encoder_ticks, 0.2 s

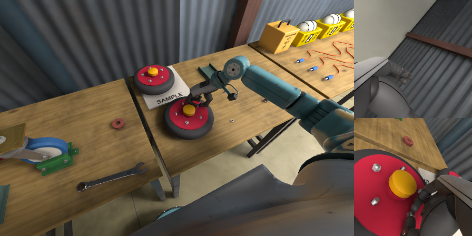R joints 30 54 -26 102 76 -66 -30, 473 -289 52, -1 -1 -100, 60 80 -1, 4, tips 18 34 106, 19 62 108, 7 44 71. L joints 32 99 21 133 34 -80 145, 434 438 631, 100 -9 2, -8 -96 -26, 96, tips 15 12 123, 21 -106 124, 4 -106 125. Torso joints 309. Base. Head -25 54. Camera 134 -31 535, 53 -25 -81, -42 -91 0
2392,2658,1754,3208,2908,1294,1705,4,18,34,106,19,62,108,7,44,71,2408,3170,2289,3561,2436,1140,3693,96,15,12,123,21,-106,124,4,-106,125,309,0,0,2048,1762,2661

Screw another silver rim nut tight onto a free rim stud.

2420,2650,1742,3171,2968,1264,1590,0,18,42,102,19,54,104,7,44,72,2410,3169,2290,3561,2436,1139,3691,96,15,12,123,21,-106,124,4,-106,125,309,0,0,2048,1762,2661
